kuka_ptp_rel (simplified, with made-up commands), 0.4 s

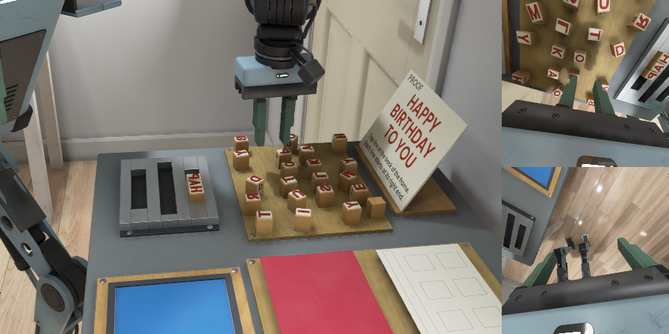R joints 144 49 -86 125 -66 98 -101, 387 -192 194, 0 0 -100, 0 -100 0, 110. L joints 125 48 -92 106 92 -90 21, 508 233 60, -1 -1 -100, -60 -80 1, 29. Torso joints 329. Base. Camera 963 -470 493, -50 71 -51, 81 59 4

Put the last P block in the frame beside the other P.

R: PTP_REL {A1 0.05, A2 -0.02, A3 0.02, A4 0.01, A5 0.04, A6 0.02, A7 0.03}
L: PTP_REL {A1 -0.70, A2 1.21, A3 -0.18, A4 -1.69, A5 -0.71, A6 0.09, A7 -2.24}
